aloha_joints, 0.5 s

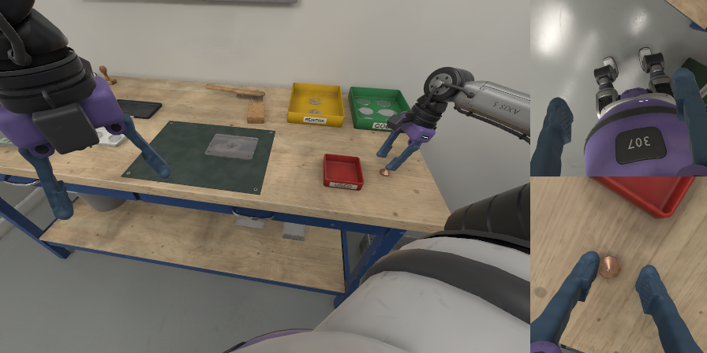R joints 110 110 -112 100 -83 83 -70, 301 -599 48, 13 22 -97, 87 -50 0, 39. L joints 107 12 -82 100 -71 98 -89, 376 -6 244, 0 0 -100, 0 -100 0, 100. Torso joints 264. Camera 106 -47 456, 58 -41 -71, -58 -82 0
[1.870, 0.210, -1.426, 1.747, -1.242, 1.717, -1.559, 1.00, 1.922, 1.926, -1.950, 1.745, -1.456, 1.451, -1.221, 0.39, 0.264]

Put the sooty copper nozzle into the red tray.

[1.870, 0.210, -1.426, 1.748, -1.243, 1.716, -1.558, 1.00, 1.907, 1.937, -1.967, 1.762, -1.458, 1.422, -1.221, 0.39, 0.264]
